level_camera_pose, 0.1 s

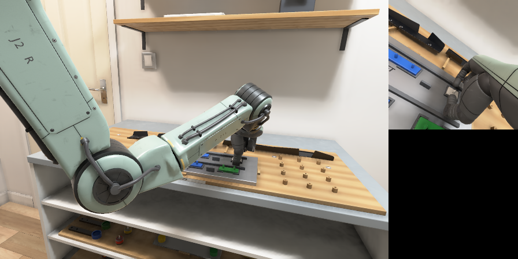R 147 284 658, -3 99 13, 29 -12 95, 12, tips 23 35 128, 23 78 131, 8 54 76, -14 52 67. Base. Camera 312, 1 27 96, 100 -3 0
R537571414497599513529488595012t500500500i500500500m500500500r500500500 B500500500

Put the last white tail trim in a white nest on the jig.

R537570414497599514529488595017t500495501
